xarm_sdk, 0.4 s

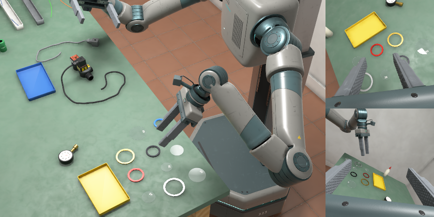R 608 -107 1126, -4 100 -7, 91 6 42, 128. L 535 354 983, 60 -6 -80, -22 -97 -9, 61. Camera 839 1276 2124, -22 -65 -72, -94 33 -1
right.set_servo_cartesian([608.0, -107.1, 1126.2, 99.8, -64.9, 173.2])
right.set_gripper_position(850)
left.set_servo_cartesian([535.4, 353.6, 982.8, -173.5, -36.8, -16.8])
left.set_gripper_position(405)

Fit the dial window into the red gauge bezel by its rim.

right.set_servo_cartesian([607.9, -107.2, 1126.3, 99.6, -64.8, 173.4])
left.set_servo_cartesian([486.8, 315.8, 889.8, -178.7, -20.0, -11.4])
